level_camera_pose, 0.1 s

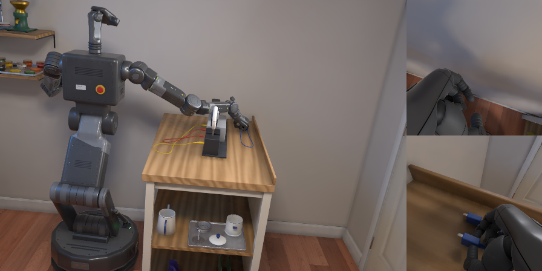R 312 804 2327, -8 88 47, 100 6 5, 1, tips 18 35 107, 18 57 109, 6 44 70, -10 40 62, -21 39 56. L -593 651 2468, 53 84 -5, 58 -41 -71, 10, tips 17 -29 106, 17 -65 108, 6 -43 74, -10 -40 66, -22 -39 60. Base. Camera 812, 3 35 94, 100 -9 0
R578701832492588547600506505001t500500500i500500500m500500500r500500500l500500500 L352663867553584495558459429010t500500500i500500500m500500500r500500500l500500500 B500500500

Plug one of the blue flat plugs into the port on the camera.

R577693831489588547599509505000t503525482i506476481m500500497r500500497l501501498 Lt500500499
